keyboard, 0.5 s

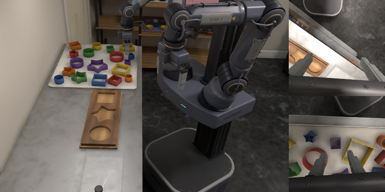R -65 731 1396, 0 100 0, 13 0 -99, 47. L 113 542 838, 0 100 0, 54 0 -84, 110. Base. Camera 833, 3 60 80, 100 -4 0

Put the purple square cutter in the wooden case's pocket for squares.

R> d2 f40 w5 e3 L> d73 f1 s70
